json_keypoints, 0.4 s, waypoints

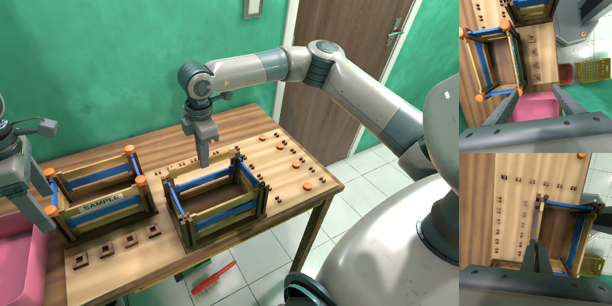R 563 67 167, 0 0 -100, -100 9 0, 6. L 553 449 238, 0 0 -100, -100 9 0, 90. Camera 61 303 713, 62 -40 -68, -54 -84 1
{"right": {"points": [563.6, 67.9, 286.8, 576.0, 66.1, 166.7, 550.3, 68.5, 166.8]}, "left": {"points": [553.4, 449.5, 357.9, 498.1, 454.3, 238.0, 607.9, 444.4, 237.7]}}

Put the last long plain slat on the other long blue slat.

{"right": {"points": [562.8, 67.7, 252.7, 572.4, 66.2, 132.6, 552.5, 68.1, 132.7]}, "left": {"points": [553.5, 449.5, 357.7, 498.2, 454.3, 237.9, 608.0, 444.4, 237.6]}}
